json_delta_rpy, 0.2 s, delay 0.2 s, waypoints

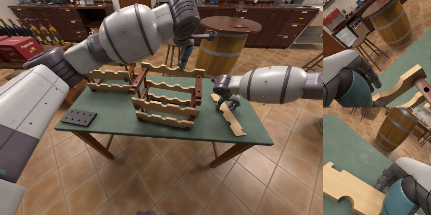R 725 -383 21, 1 -2 -100, 20 -98 2, 67, tips 21 11 153, 30 98 155, 6 99 154. L 750 -58 302, 6 5 -100, -98 20 -5, 31, tips 21 -31 153, 29 -82 154, 5 -82 154. Base. Head 5 50. Camera 210 6 593, 64 5 -77, 8 -100 0

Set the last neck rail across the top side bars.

{"right": {"position": {"x": -0.9, "y": -1.2, "z": -3.4}, "rotation": {"roll": -0.3, "pitch": 0.0, "yaw": -0.1}, "grip": 0.41, "thumb": {"thumb_x": 1.2, "thumb_y": 6.4, "thumb_z": -0.5}, "index": {"index_x": 0.0, "index_y": -7.6, "index_z": -0.5}, "middle": {"middle_x": -0.5, "middle_y": -3.9, "middle_z": 0.0}}, "left": {"position": {"x": -31.6, "y": 17.4, "z": 70.0}, "rotation": {"roll": 2.9, "pitch": -6.5, "yaw": -13.7}, "grip": 0.36, "thumb": {"thumb_x": 1.0, "thumb_y": 5.2, "thumb_z": 0.1}, "index": {"index_x": 0.7, "index_y": -7.2, "index_z": 0.1}, "middle": {"middle_x": 0.0, "middle_y": -7.2, "middle_z": 0.1}}, "base": {"forward": -0.1, "left": -0.2, "turn_left": 0.0}, "head": {"pan": -0.8, "tilt": -0.6}}
